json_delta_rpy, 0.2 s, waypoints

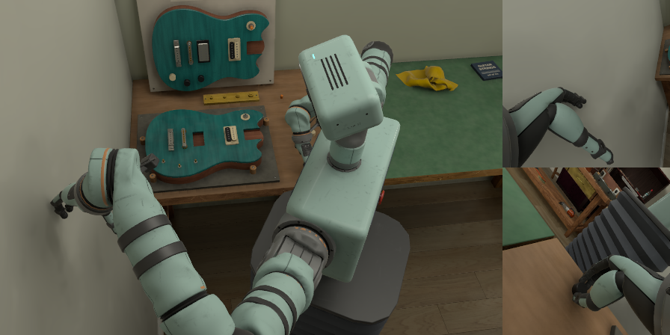R 131 -348 6, 0 1 -100, -64 77 1, 16, tips 13 24 104, 18 54 105, 4 53 105. L 346 343 544, 0 0 -100, -100 0 0, 81, tips 13 10 103, 18 -89 104, 4 -90 105. Base. Camera -67 665 1223, 24 -60 -76, -92 -39 2

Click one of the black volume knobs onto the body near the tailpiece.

{"right": {"position": {"x": 0.3, "y": -0.3, "z": 21.6}, "grip": 0.02, "thumb": {"thumb_x": 1.0, "thumb_y": 19.0, "thumb_z": -6.0}, "index": {"index_x": -1.0, "index_y": -13.0, "index_z": -4.0}, "middle": {"middle_x": 0.0, "middle_y": -8.0, "middle_z": -3.0}}, "left": {"position": {"x": 0.0, "y": -0.2, "z": 0.0}, "middle": {"middle_x": -0.2, "middle_y": 0.1, "middle_z": -0.3}}, "base": {"forward": 0.2, "left": 0.0, "turn_left": 0.0}}
